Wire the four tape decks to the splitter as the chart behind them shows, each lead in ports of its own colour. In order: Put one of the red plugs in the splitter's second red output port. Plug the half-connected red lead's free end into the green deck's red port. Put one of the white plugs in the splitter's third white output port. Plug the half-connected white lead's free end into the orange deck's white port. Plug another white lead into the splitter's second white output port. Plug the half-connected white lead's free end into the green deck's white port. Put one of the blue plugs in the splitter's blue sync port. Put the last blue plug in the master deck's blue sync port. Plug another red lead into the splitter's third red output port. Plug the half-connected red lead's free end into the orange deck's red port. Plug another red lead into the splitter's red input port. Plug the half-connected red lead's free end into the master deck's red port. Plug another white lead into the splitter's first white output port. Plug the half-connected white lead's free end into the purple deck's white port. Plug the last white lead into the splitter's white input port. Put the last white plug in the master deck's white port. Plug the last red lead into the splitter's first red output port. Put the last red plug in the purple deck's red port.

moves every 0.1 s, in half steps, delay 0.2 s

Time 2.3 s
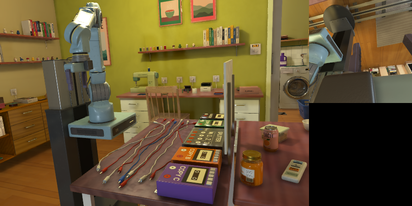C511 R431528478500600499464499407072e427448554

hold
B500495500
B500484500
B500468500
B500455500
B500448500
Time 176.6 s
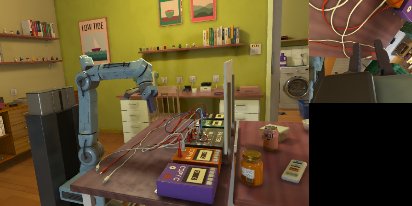C511 R495561490517590459534456417024e414527545

R440512461487472523500
R440514463489472523500
R438516463489472521500
R438518465487472521500
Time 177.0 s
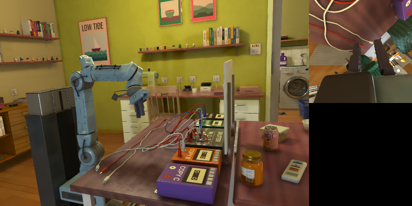C511 R483564482512588455555456429024e406526546

R438520467487470523500
R438522467487472523500
R440524469489472521500
R440526471489472521500
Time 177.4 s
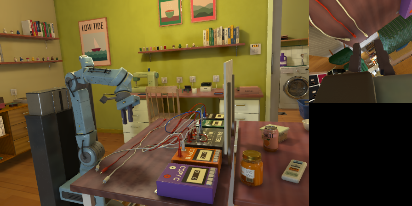C511 R468568473508585448578463450024e399527548

R438526473487470521500
R439528475487470523500
R438532473487472523500e460508502
R446536473487472521500
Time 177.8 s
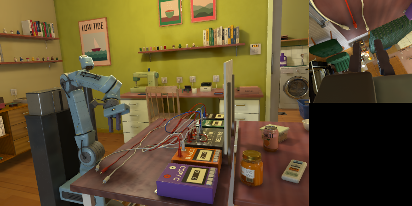C511 R455574467506581442592473472024e391527550

R454544472489472521500
R469552476489472521500
R485556477489472521500
R495550482491478517500
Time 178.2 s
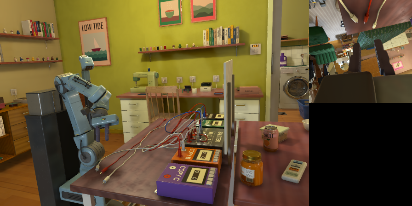C511 R443582461506577436599487494024e384529551

R499540488495488510500
R500524494
hold
R500502500
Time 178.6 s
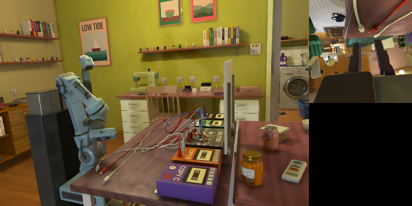C511 R441592457507573433599500511024e387528550

hold
hold
R499510482500498500493
R498522466
R498532466
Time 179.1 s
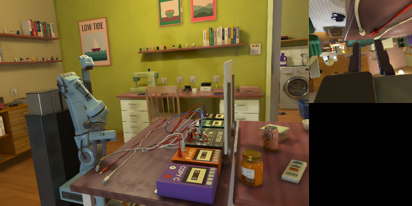C511 R441594457507573432599500511024e388528549

R499532476
R499526486
R500518494500500500483
R502508498
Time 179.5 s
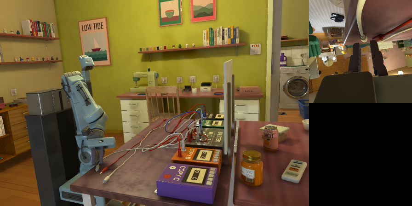C511 R440600450508573432599500512017e396527546

R504504500
hold
hold
R506486500
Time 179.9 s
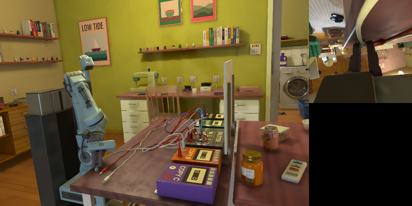C511 R441602450508573432599500512011e398527545

R508466498502500498500
R510450495510510491500
R514444493519518485500
R524448493523520483500
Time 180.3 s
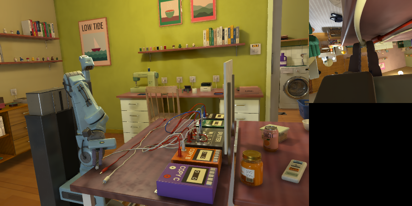C511 R441600450508573433599500512011e397527545

R531452488525520483500
R541458486525522483500
R543464484525522481500
R547466481525522481500
